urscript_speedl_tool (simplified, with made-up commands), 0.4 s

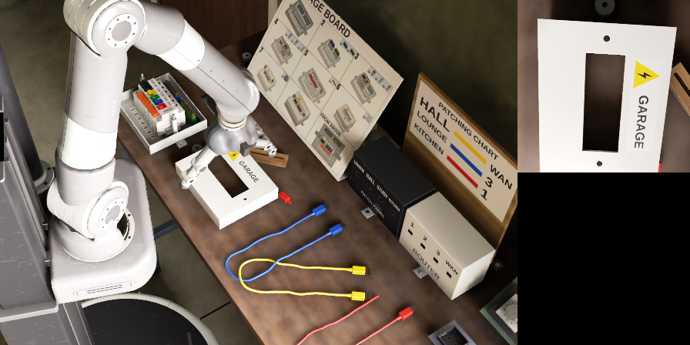R -72 1433 1149, -10 99 14, 83 0 56, 152, tips 0 -108 166, 30 106 168, 0 106 168, -30 105 169. Camera 1521, 0 79 62, 100 0 0

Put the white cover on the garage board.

speedl(in_tool([-0.006, 0.001, 0.026, 0.00, 0.00, 0.02]), a=5)
rq_move(0)
set_thumb([0.000, 0.000, 0.000])
set_index([0.000, 0.000, 0.000])
set_middle([0.000, 0.000, 0.000])
set_ring([0.000, 0.000, 0.000])
